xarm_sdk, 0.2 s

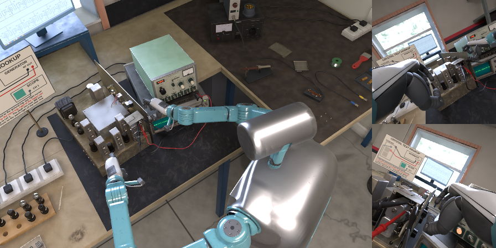R 694 -92 215, 62 18 -76, 78 -21 59, 21, tips 16 22 107, 17 72 108, 7 44 74. L 572 214 274, 26 -45 -85, -86 30 -42, 15, tips 17 -26 106, 17 -68 108, 6 -43 74. Base. Camera -53 560 1389, 38 -47 -80, -82 -58 -5
right.set_servo_cartesian([694.3, -91.7, 214.8, 142.3, -15.8, 87.1])
right.set_gripper_position(183)
right.move_thumb(16.2, 22.1, 106.8)
right.move_index(16.7, 72.0, 107.6)
right.move_middle(6.5, 43.5, 74.2)
left.set_servo_cartesian([572.3, 213.7, 274.2, -153.6, -18.0, -117.9])
left.set_gripper_position(130)
left.move_thumb(16.9, -26.1, 105.9)
left.move_index(17.1, -68.3, 108.2)
left.move_middle(6.5, -43.2, 74.5)
base.move(0.0, 0.0, 0.0)

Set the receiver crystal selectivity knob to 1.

right.set_servo_cartesian([695.6, -92.6, 212.7, 142.3, -15.8, 87.0])
right.set_gripper_position(181)
right.move_thumb(16.2, 22.0, 106.8)
right.move_index(16.1, 71.9, 107.5)
right.move_middle(6.5, 43.5, 74.3)
left.set_servo_cartesian([572.4, 213.4, 274.1, -153.5, -18.0, -117.8])
left.set_gripper_position(133)
left.move_thumb(16.8, -26.0, 105.9)
left.move_index(17.1, -68.6, 108.2)
left.move_middle(6.5, -43.2, 74.6)
